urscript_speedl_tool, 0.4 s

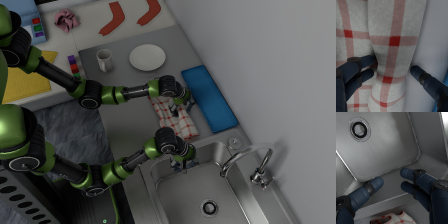R 57 1243 574, 0 100 0, -100 0 -5, 25, tips 0 -21 145, 12 21 147, -12 20 147. L 57 1313 901, 0 100 0, 94 0 34, 55, tips 0 37 146, 12 -35 147, -12 -35 147. Base. Camera 1334, -1 83 56, 100 1 0

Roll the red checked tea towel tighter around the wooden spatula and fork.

speedl(in_tool([0.000, 0.000, 0.000, 0.00, 0.00, 0.00]), a=5) # right
rq_move(204) # right
set_thumb([0.000, 0.000, 0.000]) # right
set_index([0.000, 0.000, 0.000]) # right
set_middle([0.000, 0.000, 0.000]) # right
speedl(in_tool([0.001, 0.000, -0.006, 0.00, 0.00, 0.00]), a=5) # left
rq_move(137) # left
set_thumb([0.000, -0.003, -0.001]) # left
set_index([0.000, 0.000, 0.000]) # left
set_middle([0.000, 0.000, 0.000]) # left
set_base([0.000, 0.000, 0.000])
